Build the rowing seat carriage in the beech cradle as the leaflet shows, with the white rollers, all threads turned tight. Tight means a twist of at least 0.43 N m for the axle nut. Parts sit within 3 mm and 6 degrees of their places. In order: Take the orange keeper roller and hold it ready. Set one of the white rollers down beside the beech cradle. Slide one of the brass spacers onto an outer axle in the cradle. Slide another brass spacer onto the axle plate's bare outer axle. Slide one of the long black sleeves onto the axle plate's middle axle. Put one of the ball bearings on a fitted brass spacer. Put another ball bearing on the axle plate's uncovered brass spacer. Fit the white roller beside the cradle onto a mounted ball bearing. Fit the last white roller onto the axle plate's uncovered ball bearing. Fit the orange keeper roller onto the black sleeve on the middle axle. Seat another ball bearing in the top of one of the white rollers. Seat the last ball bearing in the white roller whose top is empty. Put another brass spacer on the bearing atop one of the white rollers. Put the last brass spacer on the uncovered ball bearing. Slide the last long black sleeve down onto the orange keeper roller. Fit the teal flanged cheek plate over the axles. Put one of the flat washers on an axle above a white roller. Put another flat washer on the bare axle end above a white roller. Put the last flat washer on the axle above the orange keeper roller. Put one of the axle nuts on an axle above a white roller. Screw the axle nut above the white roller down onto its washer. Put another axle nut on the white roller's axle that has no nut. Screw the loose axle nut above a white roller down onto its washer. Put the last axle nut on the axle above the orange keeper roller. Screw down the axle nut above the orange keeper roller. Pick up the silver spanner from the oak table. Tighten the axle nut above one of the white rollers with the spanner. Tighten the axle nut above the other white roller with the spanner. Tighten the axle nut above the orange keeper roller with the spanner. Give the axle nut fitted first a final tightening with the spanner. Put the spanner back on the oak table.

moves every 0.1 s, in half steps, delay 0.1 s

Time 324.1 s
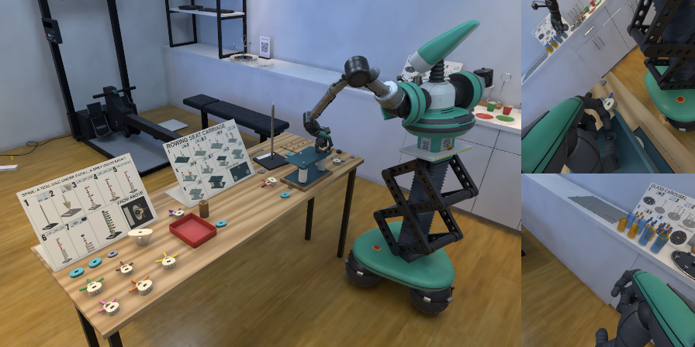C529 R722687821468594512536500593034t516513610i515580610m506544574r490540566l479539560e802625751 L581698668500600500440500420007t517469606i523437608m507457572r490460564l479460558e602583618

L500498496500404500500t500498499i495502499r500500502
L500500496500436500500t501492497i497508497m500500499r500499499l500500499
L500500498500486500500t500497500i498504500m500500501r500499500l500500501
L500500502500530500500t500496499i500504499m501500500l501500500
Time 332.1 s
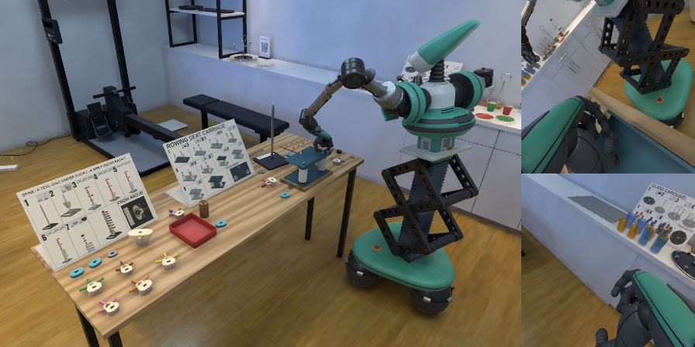C529 R722688821468594512536500593034t516513610i515580610m506544574r490540566l479539560e802625751 L582697668500600500404500472001t519465605i519441608m507456572r490460564l479461558e596589624

L498502498500468500500t500503501i500498500
L498500498500424500500t500504501i500497500
L498498498500394500500t500502500i500497500
L498498498500380500500
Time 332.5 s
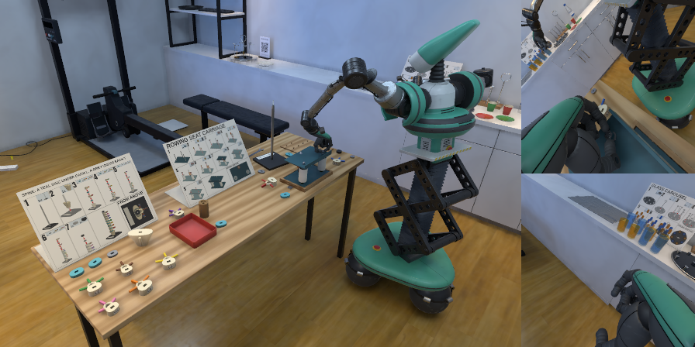C529 R722687821468594512535500594034t516513610i515580610m506544574r490540566l479539560e802625751 L581698668500600500425500434007t518469606i519438608m507456573r490460564l478461558e600586619

L498498496500382500500t499497500i499503500m499500502r500500502l501500501
L498500496502404500500t500495500i500504500
L500500496502436500500t500498501i499500500r500500501
L500500498500486500500t501496498i501504497m500500499r500500499
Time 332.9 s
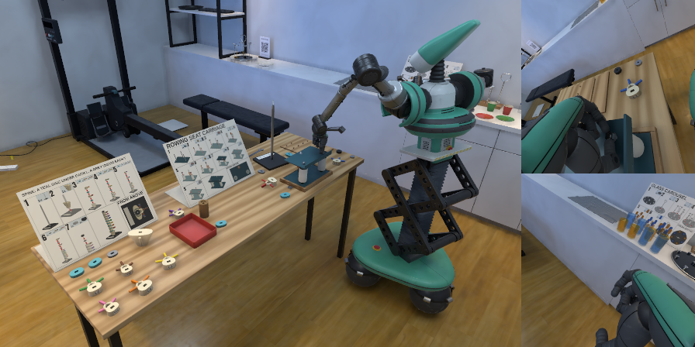C529 R722687821468594512535500593034t516513610i515580610m506544574r490540566l479539560e802625751 L581698667500600501483501401003t518466606i518440608m506456574r490460566l479461559e608581611

L500500500500532502500t501490495i502510494m500500497r500500497l500500498
L500500504500576502500t502484491i503516491
L502500506500606500500t501483491i503516491m500500497r500500497l501500497
L504502504498620500500m500500497r500500497
